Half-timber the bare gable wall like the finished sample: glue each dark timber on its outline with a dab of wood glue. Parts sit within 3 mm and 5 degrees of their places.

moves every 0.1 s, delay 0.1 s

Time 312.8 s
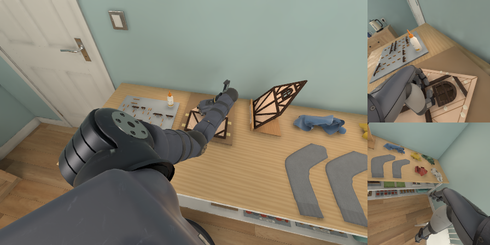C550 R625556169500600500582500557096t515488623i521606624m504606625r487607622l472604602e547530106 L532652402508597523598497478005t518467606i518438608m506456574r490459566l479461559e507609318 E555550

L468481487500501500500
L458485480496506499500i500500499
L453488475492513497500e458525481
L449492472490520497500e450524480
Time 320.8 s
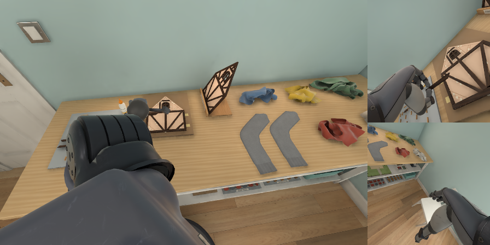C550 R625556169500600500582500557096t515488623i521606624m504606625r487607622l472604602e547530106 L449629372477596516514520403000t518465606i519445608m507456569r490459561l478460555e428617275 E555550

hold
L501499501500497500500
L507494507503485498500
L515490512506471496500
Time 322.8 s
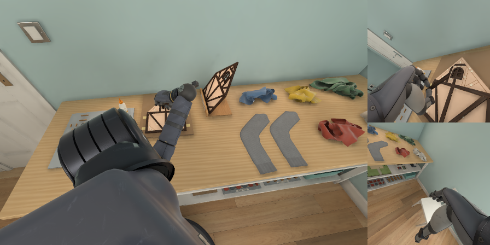C550 R625556169500600500582500557096t515488623i521606624m504606625r487607622l472604602e547530106 L476632392476597508579524444000t518465606i519445608m507456569r490459561l478460555e478623308 E555550

L510523528494477495500e546475536
L508522522493473494500e544468537
L505520518494472494500e533464540
L503519514494473494500
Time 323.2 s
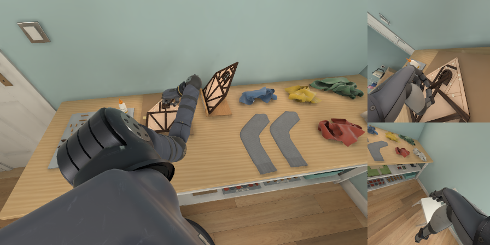C550 R625556169500600500582500557096t515488623i521606624m504606625r487607622l472604602e547530106 L480643404485598490597513479000t518465606i519445608m507456569r490459561l478460555e496610325 E555550

L501520511494475495500
L500520508496480496500
L500518505497486496500
L501511502499493498500
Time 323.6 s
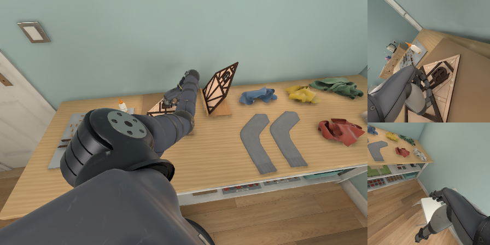C550 R625556169500600500582500557096t515488623i521606624m504606625r487607622l472604602e547530105 L481651407496598480599506508000t518465606i519445608m507456569r490459561l478460555e497596339 E555550

L501503500500498499500
hold
hold
L498504499505500501500
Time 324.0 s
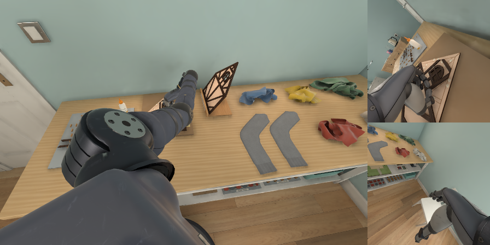C550 R625556169500600500582500557096t515488623i521606624m504606625r487607622l472604602e547530106 L481652407497598480599505510000t518465606i519445608m507456569r490459561l478460555e496595340 E555550

L497507498509500501500
L498507497507500500500
L500504498
L500502500
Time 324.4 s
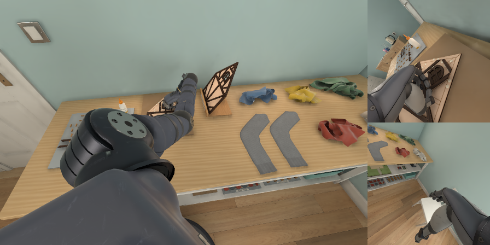C550 R625556169500600500582500557096t515488623i521606624m504606625r487607622l472604602e547530106 L481654407497599489599505511000t518465606i519445608m507456569r490459561l478460555e497601335 E555550

L500502499
L500502499
L500503499
L500503500
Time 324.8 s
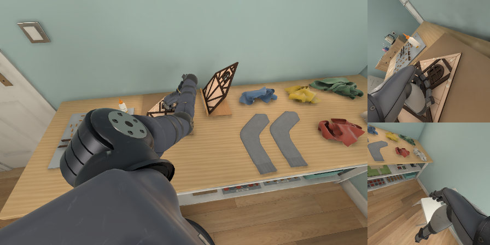C550 R625556169500600500582500557096t515488623i521606624m504606625r487607622l472604602e547530106 L481655407497599489599505511000t517465606i519445608m507456569r490459561l478460555e497601335 E555550

hold
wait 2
L500501500
L500500500
L500500499
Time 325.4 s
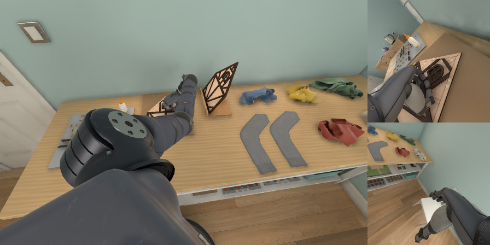C550 R625556169500600500582500557096t515488623i521606624m504606625r487607622l472604602e547530106 L481655407497599489599505511000t517465606i519445608m507456569r490459561l478460555e497601335 E555550

hold
L500502499
L500503499
hold
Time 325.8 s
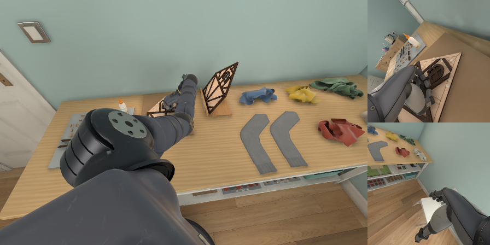C550 R625556169500600500582500557096t515488623i521606624m504606625r487607622l472604602e547530106 L481655407497599489599505511000t517465606i519445608m507456569r490459561l478460555e497601335 E555550

hold
L500500501
hold
L500501500
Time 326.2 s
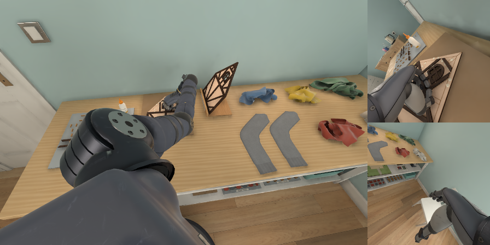C550 R625556169500600500582500557096t515488623i521606624m504606625r487607622l472604602e547530106 L481655407497599489599505511000t517465606i519445608m507456569r490459561l478460555e497601335 E555550

hold
L500500500
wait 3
Lt501498500
L500501500t500499500i500501499
L500502499t500501500i500499500
Lt500502500i500498500
Lt500504500i500497500
L500502500t500504500i499496500
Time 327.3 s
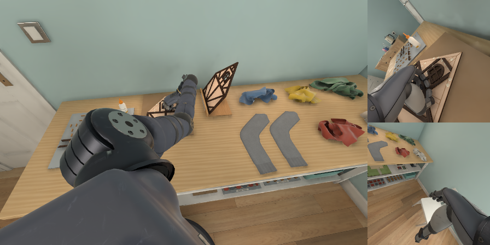C550 R625556169500600500582500557096t515488623i521606624m504606625r487607622l472604602e547530106 L481655406497599489599505511001t517466606i519444607m507456569r490459561l478460555e497601334 E555550

Li499496501
Li499496501
Lt500502501i499496502
L500499500
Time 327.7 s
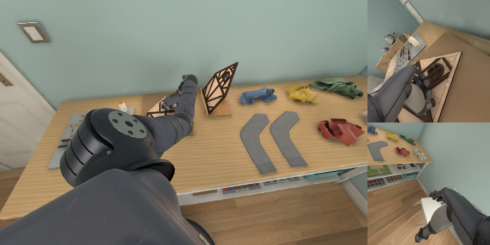C550 R625556169500600500582500557096t515488623i521606624m504606625r487607622l472604602e547530106 L481655406496599489599505511006t517469606i518441607m507456569r490459561l478460555e497601335 E555550

L501496500t500502501i499496502
L505495501500500497500t500499500
L511496502501500493500t500497500i500499500m500500502r500500502l500500501
L511499501501500493500i500500499m500500504l500500502
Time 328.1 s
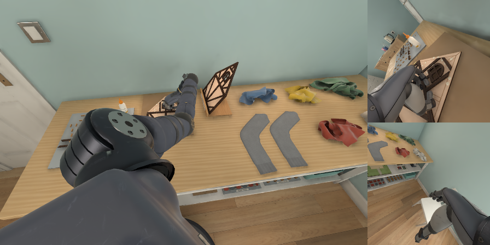C550 R625556169500600500582500557096t515488623i521606624m504606625r487607622l472604602e547530106 L484654407501599489599500511008t517469606i517437609m507456569r490459561l478460555e498601334 E555550

L506502500
L501503501r500500502l500500502
L499504501m500500502
L499503500r500500502
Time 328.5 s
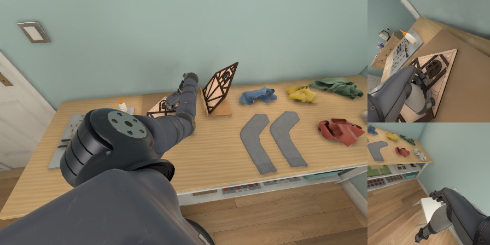C550 R625556169500600500582500557096t515488623i521606624m504606625r487607622l472604602e547530106 L485655407504599490599497511005t517467606i518438608m507456573r490459564l478460558e498601334 E555550

L500502500r500501501l500501501
Lr500501501
Lr500501501l501501501
hold
L500500500
L500497500i500500501
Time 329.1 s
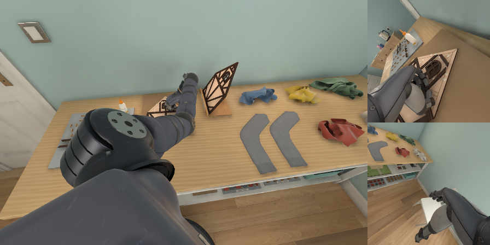C550 R625556169500600500582500557096t515488623i521606624m504606625r487607622l472604602e547530106 L485655407504599490599497511005t517467606i518438607m507456574r490460566l479461559e498601334 E555550

L499496500498496502500
L497496501494490504500
L495497502492487506500
L496499501495490504500
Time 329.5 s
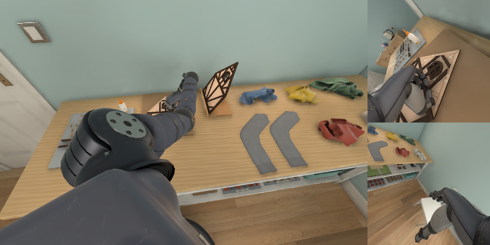C550 R625556169500600500582500557096t515488623i521606624m504606625r487607622l472604602e547530106 L484654407501599485598502521005t517467606i518438608m507456574r490460566l479461559e496592343 E555550

hold
L500500499499499500500
hold
hold
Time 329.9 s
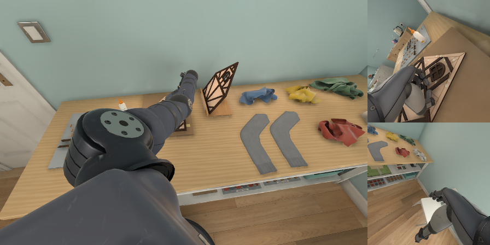C550 R625556169500600500582500557096t515488623i521606624m504606625r487607622l472604602e547530106 L483653407500598481596505527005t517467606i518438608m507456574r490460566l479461559e495588345 E555550

L500501501
L500503501
L500505500
L500506499
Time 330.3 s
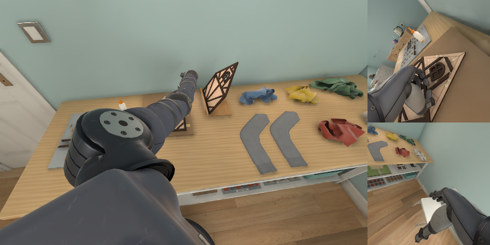C550 R625556169500600500582500557096t515488623i521606624m504606625r487607622l472604602e547530106 L484654407500598481596505527005t517467606i518438608m507456574r490460566l479461559e495587346 E555550

hold
L500502500
hold
hold
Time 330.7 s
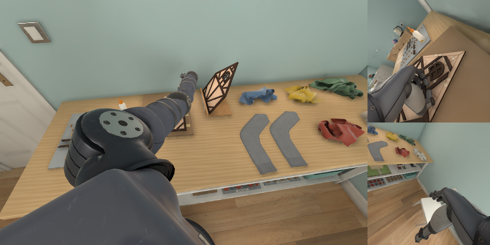C550 R625556169500600500582500557096t515488623i521606624m504606625r487607622l472604602e547530106 L483655407500598481596505527005t517467606i518439608m507456574r490460566l479461559e494587347 E555550

Lt500496500i500504500
Li500505500
hold
Lt500498500i500505500
